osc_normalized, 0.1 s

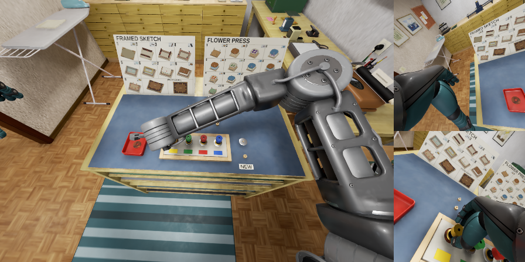R 521 -49 944, 0 1 -100, 86 -51 0, 33, tips 14 23 125, 23 71 126, 6 71 125, -10 40 66. L 560 272 1213, 0 0 -100, -100 0 0, 96, tips 15 12 123, 21 -106 124, 4 -106 125, -13 -107 122. Base. Head -24 58. Camera 223 -28 1430, 49 -22 -85, -41 -91 0

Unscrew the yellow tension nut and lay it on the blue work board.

[0.000, 0.000, 0.000, -0.001, 0.000, -0.312, 0.31, 0.000, 0.000, 0.000, 0.000, 0.000, 0.000, 0.000, 0.000, 0.000, 0.000, 0.000, 0.000, 0.000, 0.000, 0.000, 0.000, 0.000, 0.000, -1.00, 0.000, 0.000, 0.000, 0.000, 0.000, 0.000, 0.000, 0.000, 0.000, 0.000, 0.000, 0.000, 0.000, 0.000, 0.000, 0.000, 0.000]
